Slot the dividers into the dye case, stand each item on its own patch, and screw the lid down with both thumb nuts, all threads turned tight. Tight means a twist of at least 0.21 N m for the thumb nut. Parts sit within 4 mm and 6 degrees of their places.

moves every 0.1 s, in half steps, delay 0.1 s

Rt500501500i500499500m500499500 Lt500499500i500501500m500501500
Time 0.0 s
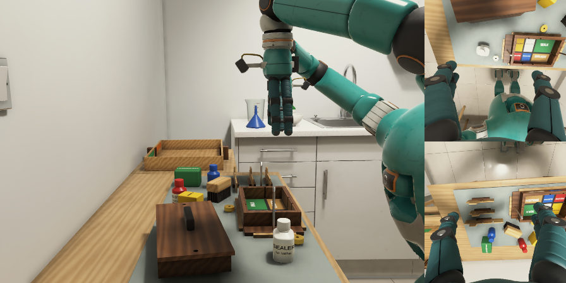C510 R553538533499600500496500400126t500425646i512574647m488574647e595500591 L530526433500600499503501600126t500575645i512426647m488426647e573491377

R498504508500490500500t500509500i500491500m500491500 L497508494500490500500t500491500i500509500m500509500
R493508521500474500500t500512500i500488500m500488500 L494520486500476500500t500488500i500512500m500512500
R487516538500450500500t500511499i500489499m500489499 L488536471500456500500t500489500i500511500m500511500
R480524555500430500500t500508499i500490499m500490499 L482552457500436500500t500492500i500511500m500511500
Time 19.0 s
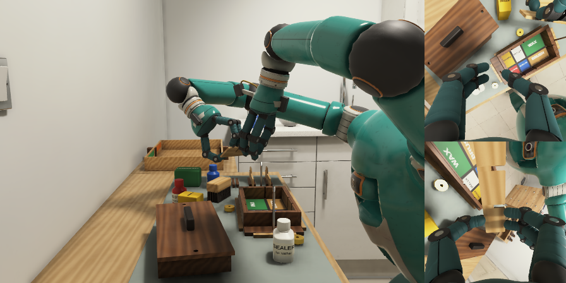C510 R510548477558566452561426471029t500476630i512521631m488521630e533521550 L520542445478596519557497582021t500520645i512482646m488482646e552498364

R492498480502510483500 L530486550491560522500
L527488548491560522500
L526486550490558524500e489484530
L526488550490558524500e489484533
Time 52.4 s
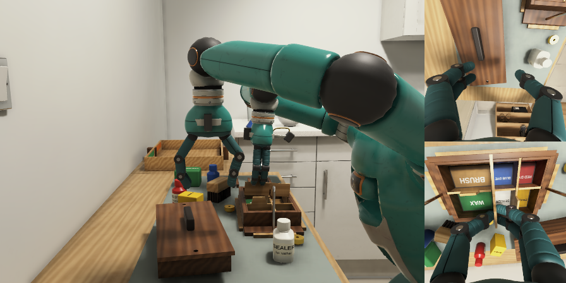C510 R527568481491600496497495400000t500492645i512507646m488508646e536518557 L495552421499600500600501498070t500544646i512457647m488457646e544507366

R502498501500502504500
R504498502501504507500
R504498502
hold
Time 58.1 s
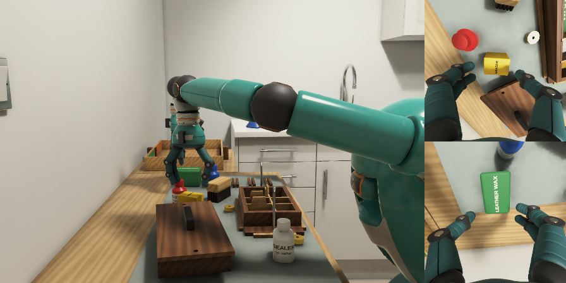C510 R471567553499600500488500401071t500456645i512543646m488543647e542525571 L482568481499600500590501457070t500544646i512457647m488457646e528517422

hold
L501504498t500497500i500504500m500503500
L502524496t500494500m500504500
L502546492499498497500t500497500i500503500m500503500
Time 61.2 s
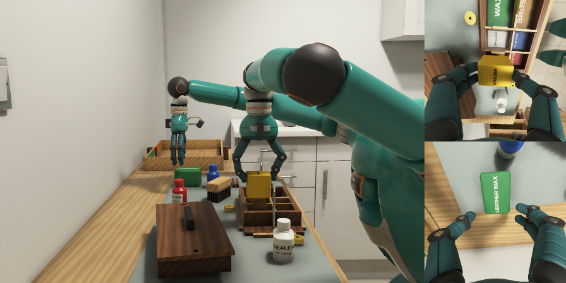C510 R471567553498600500488500401071t500456645i512543646m488543647e542525572 L524561462499600500600501498051t500534645i512466646m488466646e536503389

hold
hold
R497522496498500499500t500502500i500498500m500499500 L502506501
R494542495t500510499i500493500m500493499 L504516500
R496550495t500503500i500498500m500498500 L503534499
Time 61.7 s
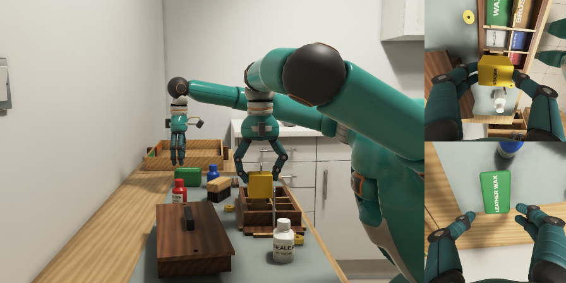C510 R471568553498600500488499401070t500456645i512543646m488543647e542526572 L525561462500600500600500499051t500534645i512466646m488466646e536503388

R499542497500498500500t500511499i500491500m500491499 L501548498
R500526500t500498500i500500501m500500501 L500554500
Ri500501500m500501500 L500550500
Rt500494501 L500542500e493514501
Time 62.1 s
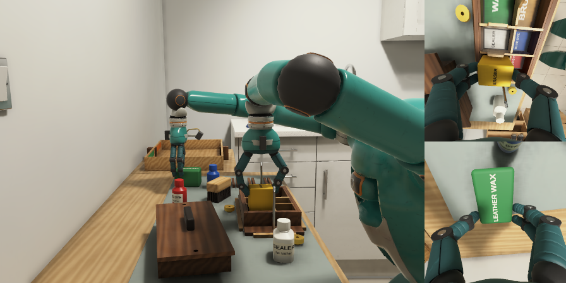C510 R470577552499600499489499401056t500464645i512537647m488537646e542530572 L526571461500600500600500499051t500534645i512466646m488466646e534507388

Rt500497501 L500530500e496508500
Rt500499500 L500516500e498504499
hold
hold
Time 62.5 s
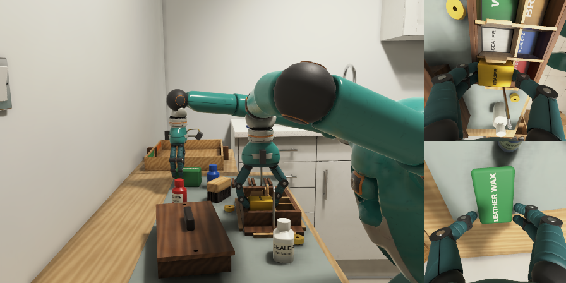C510 R470577552499600499489499401064t500459646i512539646m488540646e542530572 L526577461499600500600501499051t500535645i512466646m488466646e533509388

R500500500
Rt500504500i500496500m500496500 Lt500487497i500510498m500510498
Rt500505500i500495500m500495500 Lt500496500i500504500m500504500
R500502500t500505500i500495500m500495500 Lt500501500i500499500m500499500
Rt500505500i500495500m500495500 L500502500t500502500i500498500m500498500
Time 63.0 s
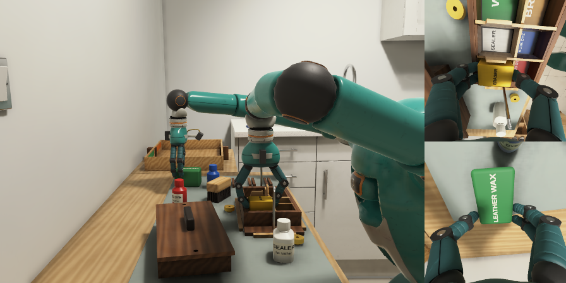C510 R470577552499600499489499401057t500463645i512536646m488537647e542530572 L526577461499600500600501499053t500535645i512466647m488465646e533509388

Rt500500501i500495500m500495500 L500500500t500503500i500497500m500497500
Rt500505500i500496500 L500498500t500504500i500496500m500496500
Rt500517496i500489498m500489498 L500492500t500505500i500494500m500495500
Rt500527492i500482496m500482496 L500476500i500496500m500497500
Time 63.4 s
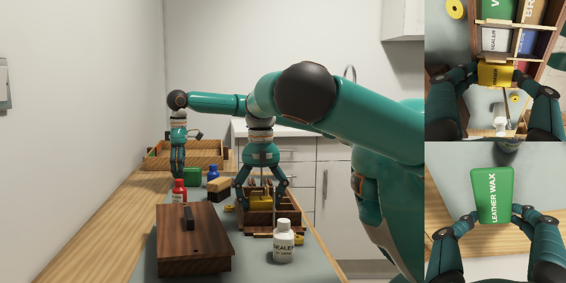C510 R470577552499600499489499401054t500464646i512534647m488534647e542530572 L526577461500600500600500499060t500539645i512462646m488462646e533509388

R498496499t500528491i500480495m500480495 L502456496m500498500
R499476497t500529491i500478495m500478495 L503434481
R502450496500502500500t500528491 L505420460500498500500
R506416492500506500500e500458487 L509428432500494500500e541470436
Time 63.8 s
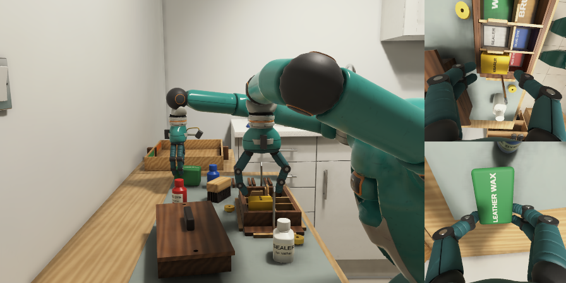C510 R470574552499600499489499401051t500466645i512534646m488534646e542529572 L526566459500600500600500500066t500542645i512459646m488459646e535506386

R515394485500512500500e503448486 L513450410500492500500e550482418
R537400463500528500500e513454500 L516482393500492500500e554504402
R562426442500546500500e523466517 L516508388500492500500e557520401
R578454428500560500500e529476527 L513520394498492499500e559524409
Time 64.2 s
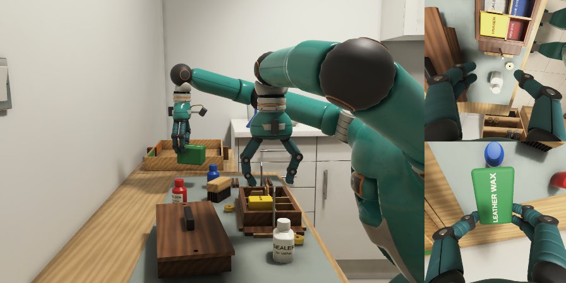C510 R476555546498600499474499403051t500466645i512534647m488534647e543520571 L529558439499600501600501505066t500542645i512459646m488459646e545503369

R590474419501568498500e527482526 L514522405498492499500e559524422
R594482416498570499500e523486521 L509518430498494499500
R595484414498572499500e517482511 L506512454
R595486414496572498500e512476502 L502506479498498499500
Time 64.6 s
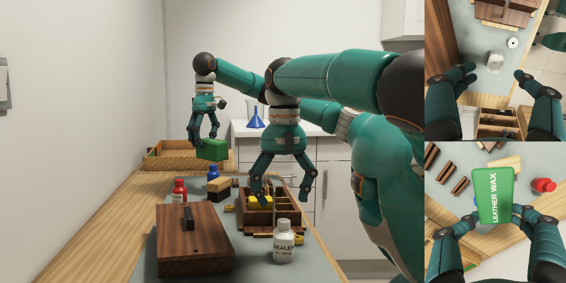C510 R493550532497600500436498423051t500466645i512534647m488534646e549516576 L531562422499600500599501510066t500542645i512459646m488459646e557508352

R596486412496572498500
R595486414498572499500 L500500500500500500500
R592492415498570499500
R580522425496560498500
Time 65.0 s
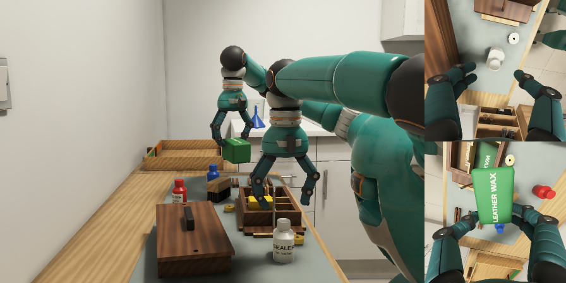C510 R513547514497600500406497466051t500466645i512534647m488534647e551510575 L532562419500600500599500511066t500542645i512459646m488459646e559508350

R567554438496550498500
R543564461496532498500e492506494
R521554482498516499500e496508500
R508530493
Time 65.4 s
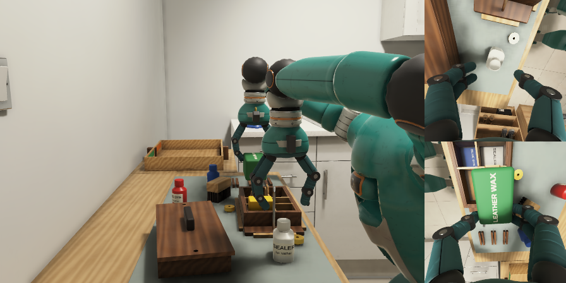C510 R527557501497600500400497503051t500466645i512534647m488534646e549509572 L532562419500600500599500511066t500542645i512459646m488459646e559508350

R504510497498502499500
hold
hold
R498504499496498500500
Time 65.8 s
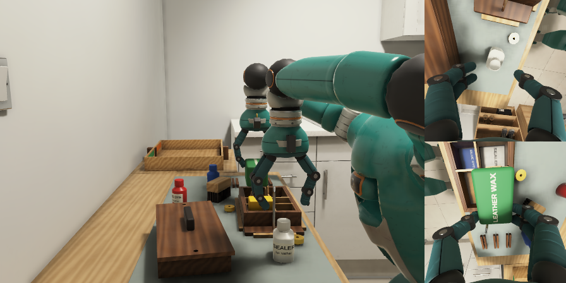C510 R528560500497600500400497505051t500466645i512534647m488534646e548510572 L532562419500600500599500511066t500542645i512459646m488459646e559508350

R496512498493498501500
R498530499495498502500
R500546500
R503554499
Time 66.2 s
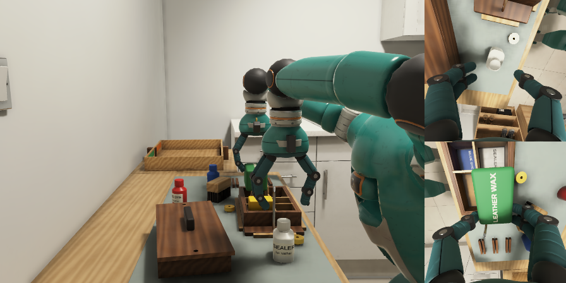C510 R528565500497600496400497503051t500466645i512534647m488534646e548512574 L532562419500600500599500511066t500542645i512459646m488459646e559508350

R500552500
R500542500
R502530501
R503514499
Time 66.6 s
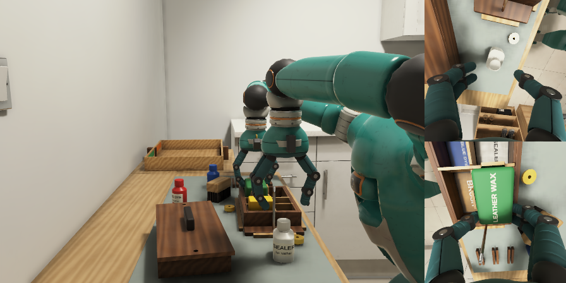C510 R528575500497600496400497503051t500466645i512534647m488534646e547517574 L532562419500600500599500511066t500542645i512459646m488459646e559509350

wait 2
R500502500t500514497i500488498m500488498
R500500500t500499500i500499500m500499500
Rt500499500i500501500m500501500
R500498500t500498500i500503500m500503500
Rt500497500i500504500m500504500
R500492500t500492500i500508500m500508500
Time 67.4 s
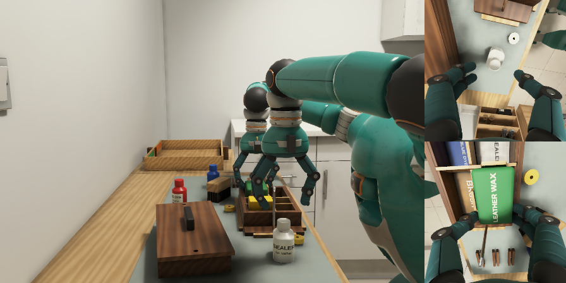C510 R528576500497600496400497503056t500463645i512537647m488537647e547518574 L532562419500600500599500511066t500542645i512459646m488459646e559509350

R500476500t500484500i500515500m500515500
R497456501t500481501i500518500m500518500e506478497
R491430504500492500500e511468497
R481412510502480501500e512466495 L500500500
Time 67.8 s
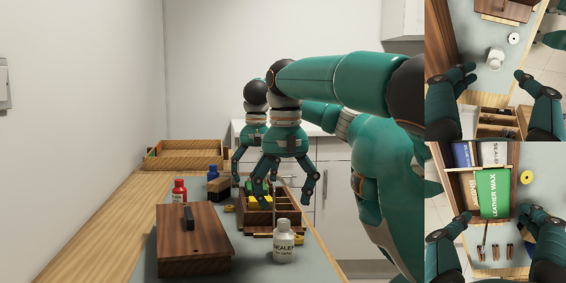C510 R528569500497600496400497503090t500446646i512553647m488553647e548516574 L532562419500600500599500511066t500542645i512459646m488459646e559508350

R463422523504454502500e506482497
R444448534504430500500
R430490542504416500500m500501500
R428526546504412500500
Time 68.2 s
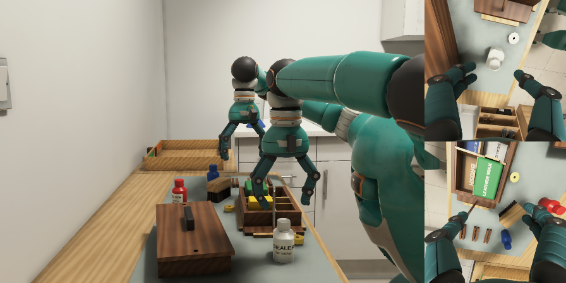C510 R518555505498600497407497465098t500442646i512557647m488557647e549512574 L532562419500600500599500511066t500542645i512459646m488459646e559509350

R437548542504418500500e492532507
R447556533504432502500
R461546522502450501500
R476530515502468501500
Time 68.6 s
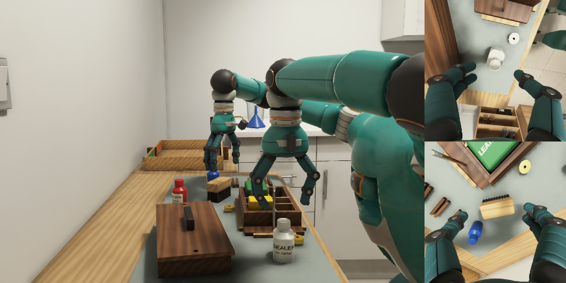C510 R507563513498600499435498424098t500442646i512557647m488557647e547519575 L532562419500600500599500511066t500542645i512459646m488459646e559508350

R490512506502484501500
hold
R500500500
hold
R500504500t500504500i500497500m500496500
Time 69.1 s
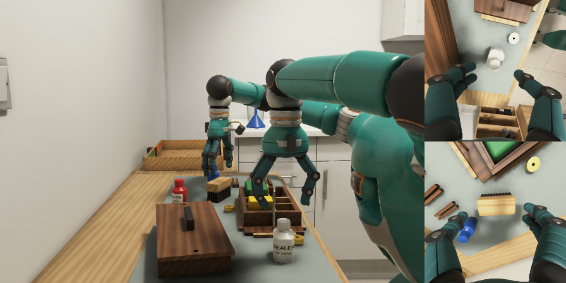C510 R503567515499600500447499415098t500442646i512557647m488557647e546521575 L532562419500600500599500511066t500542645i512459646m488459646e559508350

R498524499t500507500i500496500m500495500
R496544498499500497500t500503500i500498500m500498500
R498550499t500506500i500495500m500495500
R498544499500500500500t500516500i500487501m500487501
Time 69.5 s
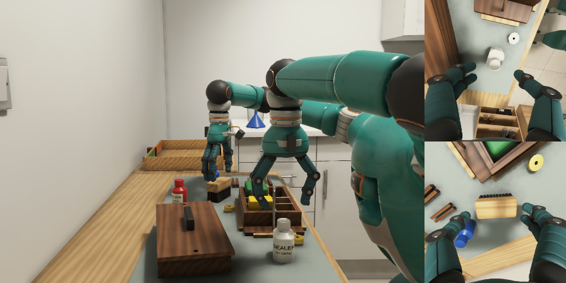C510 R503570515499600500447499415091t500446646i512554647m488554647e546524575 L532562419500600500599500511066t500542645i512459646m488459646e559508350

R501526498t500499500i500498500m500498500
Rt500494499i500504499m500504499
Rt500493499
Rt500496499
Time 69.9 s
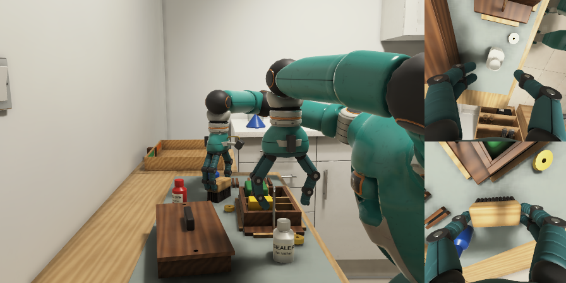C510 R503578514499600500447499415086t500448646i512551647m488551647e545526576 L532562419500600500599500511066t500542645i512459646m488459646e559508350

R499500502t500506500i500496500m500495500
Rt500508500i500494500
R500502500i500494500m500494500
Rt500498500i500494500m500499500
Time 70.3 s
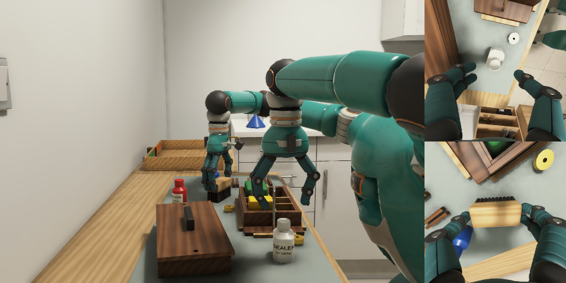C510 R503578515499600500447499415084t500450645i512550646m488550646e545526576 L532562419500600500599500511066t500542645i512459646m488459646e559508350

Rt500502500i500496500m500496500
Rt500511500i500491500m500490500
R500498500t500520499i500487500m500485500
R500480500t500521499i500486500m500485500
R504456497500498500500t500523498i500483499m500482499e504478497
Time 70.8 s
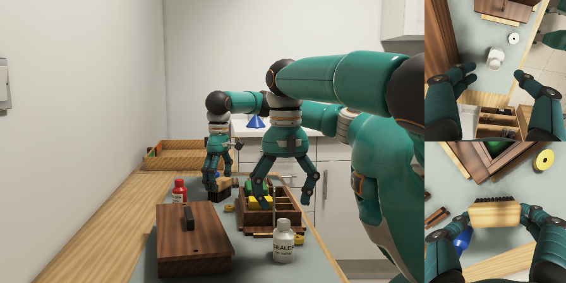C510 R503578514499600500447499415081t500450645i512548646m488548646e545526576 L532562419500600500599500511066t500542645i512459646m488459646e559508350

R517430489500492500500e505462494
R536412478500486500500
R553406469499480502500
R564410464500476500500
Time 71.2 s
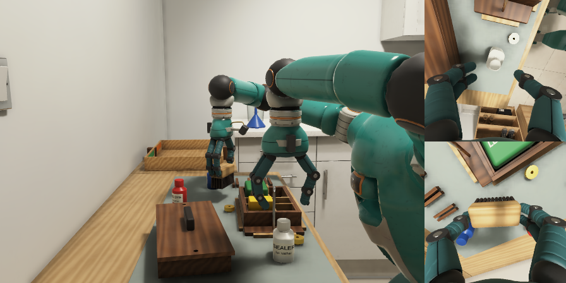C510 R507564512499600500452499412079t500451646i512547646m488547646e546520575 L532562419500600500599500511066t500542645i512459646m488459646e559508350

R572418458500474500500
R579430453500470500500
R591460448500466500500e499468477
R596492446500464500500e496476478
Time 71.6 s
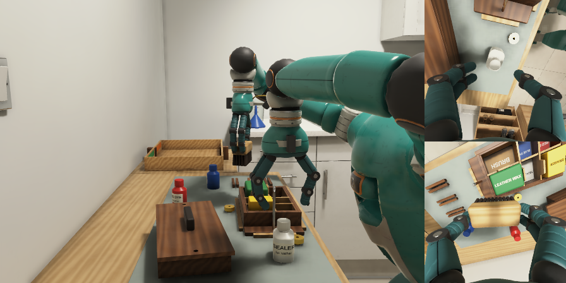C510 R520549505498600499467499406079t500451646i512547646m488547646e547512571 L532562419500600500599500511066t500542645i512459646m488459646e559508350

R586534453500470500500
R565564462498476499500
R538568479499486497500
R517552489499492497500
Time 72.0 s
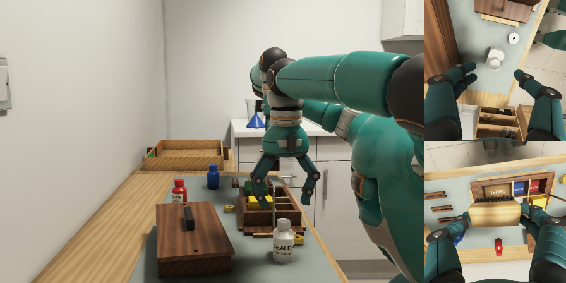C510 R539550495497600500491500400079t500451646i512547646m488547646e544510567 L532562419500600500599500511066t500542645i512459646m488459646e559508350

R506530497
hold
hold
hold
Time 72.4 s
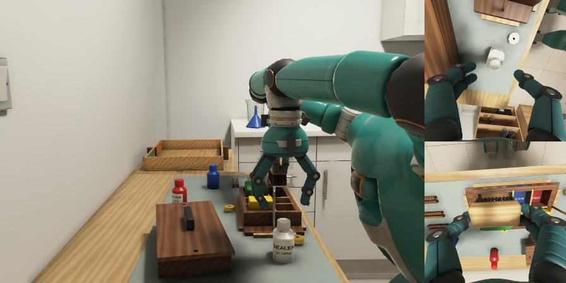C510 R542560493498600499496499400079t500451646i512547646m488547646e543514567 L532562419500600500599500511066t500542645i512459646m488459646e559508350

R498508499 L502524501t500491500i500508500m500508500
R496518498503502499500 L503548499t500488500i500512500m500512500
R496536498 L503554499501500498500t500488500i500512500m500512500
R498548499500500500500 L500544500t500488500i500512500m500512500
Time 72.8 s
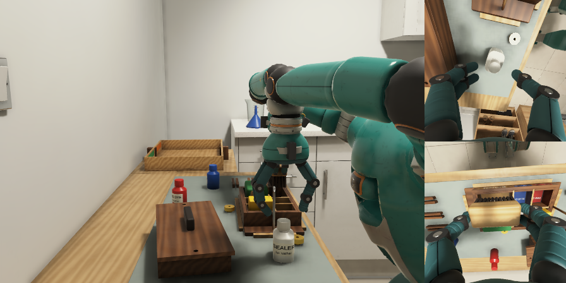C510 R542562492499600500495500400079t500451646i512547646m488547646e542515566 L532567419500600500599500510053t500535645i512465647m488465646e558510350

R502554501e496522507 L500526500t500497500i500502500m500502500
R502552501 Lt500489497i500508498m500508498
R502542501 Lt500496500i500505500m500505500
R500530500 Lt500491498i500507499m500507499
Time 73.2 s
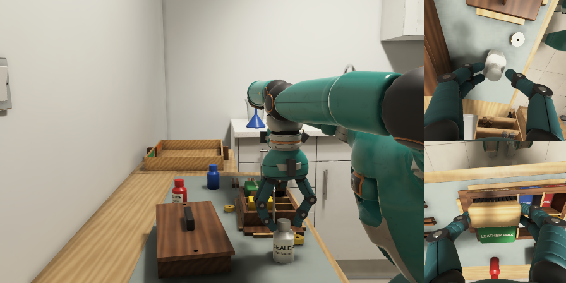C510 R542571492499600500495500400079t500451646i512547646m488547646e541519567 L532573419500600500599500511036t500527645i512473647m488474646e558512349

R500516500 Lt500501501i500501501m500500501
R500506500 Lt500495499i500504499m500504499
Lt500503502i500499501m500499501
Lt500503501
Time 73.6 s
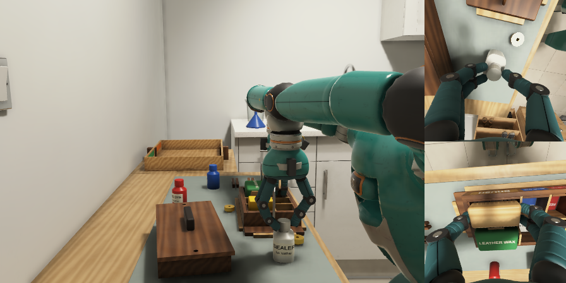C510 R542576492498600500495500400079t500451646i512547646m488547646e540521567 L532573419500600500599500511022t500519644i512480646m488480646e558512349

Rt500517499i500487500m500486500 Lt500498501i500502501m500502501
Rt500506500i500496500m500495500 L500502500t500495500i500505500m500504500
R500504500t500499500i500501500m500501500 Lm500505500
Rt500498500i500502500m500502500 L499502502t500501500i500505500m500505500
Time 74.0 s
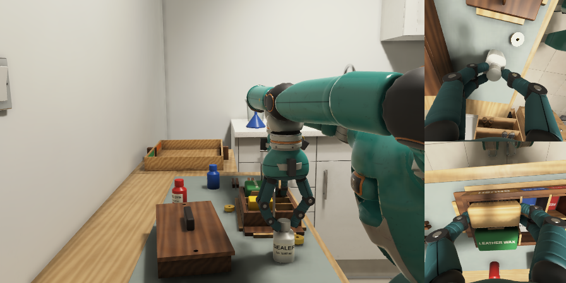C510 R542576492499600500495500400081t500450645i512548646m488548646e540521567 L532573419500600500599500511020t500518646i512482647m488481647e558512349

R500502500t500497500i500503500m500503500 Lt500496499i500503499m500502499
R500498500t500496500i500504500m500504500 Lt500489496i500507497m500506497
R500490500t500495500i500506500m500506500 L500498500t500483493i500510496m500510496
R499470502t500497500 L500480500t500483493i500511496m500511496
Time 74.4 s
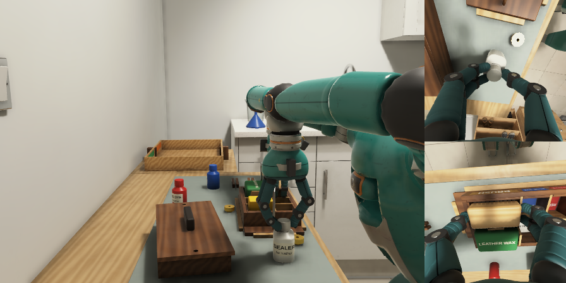C510 R542576492499600500495500400089t500446645i512551646m488552646e540522567 L532574419500600500599500511017t500517645i512483646m488483646e557512350

R497444501 L500456504500496500500i500512496m500512496
R481414501i500501500m500501500 L497432523500480500500e493466521
R459402505 L496414543500462500500
R417434511 L494402555500450500500
